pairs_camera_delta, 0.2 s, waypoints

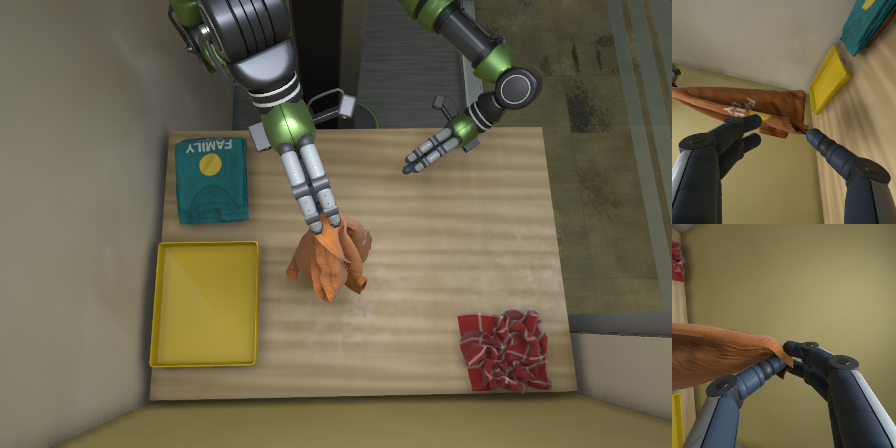R -15 -7 512, 35 93 4, 1 4 -100, 0, tips 0 -5 141, 12 8 145, -12 9 145. L 152 -117 840, -81 58 -4, -1 5 100, 49, tips 0 33 145, 12 -32 146, -12 -32 146. Base. Camera 1093, 1 -22 -97

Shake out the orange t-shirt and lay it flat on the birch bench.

R: position x=+0 y=+0 z=+0 thumb thumb_x=+0 thumb_y=+14 thumb_z=-7 index index_x=+0 index_y=-14 index_z=-6 middle middle_x=+0 middle_y=-14 middle_z=-6 | L: position x=+0 y=+0 z=+0 thumb thumb_x=+0 thumb_y=-1 thumb_z=+0 index index_x=+0 index_y=+0 index_z=+0 middle middle_x=+0 middle_y=+0 middle_z=+0 | base forward=+0 left=+0 turn_left=+0.0
